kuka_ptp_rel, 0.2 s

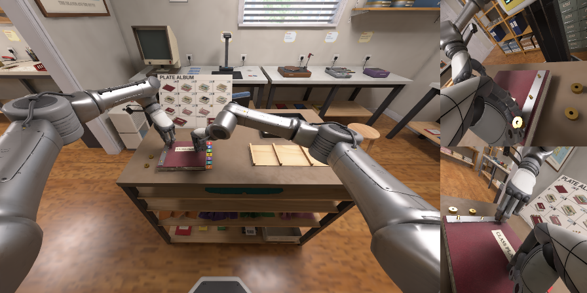R joints 72 31 -65 87 -118 51 -146, 634 108 43, 0 19 -98, 76 63 12, 0, tips 22 48 87, 18 54 135, 7 47 80, -11 44 72. L joints 82 48 -79 59 132 -91 -101, 688 259 53, 0 1 -100, 60 80 1, 16, tips 16 -32 134, 26 -65 136, 7 -64 136, -11 -47 60. Torso joints 691. Base. Head 0 42. Camera 139 0 516, 74 0 -67, 0 -100 0

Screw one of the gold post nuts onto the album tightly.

R: PTP_REL {A1 0.01, A2 0.02, A3 0.02, A4 -0.03, A5 0.07, A6 0.00, A7 -0.05}
L: PTP_REL {A1 0.23, A2 8.06, A3 -3.47, A4 12.56, A5 1.43, A6 19.05, A7 21.06}
L: GRIP(27.8)
L: SET_thumb({thumb_x -1.2, thumb_y 8.2, thumb_z 0.0})
L: SET_index({index_x 0.1, index_y -9.4, index_z 0.2})
L: SET_middle({middle_x 0.0, middle_y -9.3, middle_z 0.0})
L: SET_ring({ring_x 0.0, ring_y 1.1, ring_z 3.0})
SET_base({forward 0.0, left -0.2, turn_left -0.05})
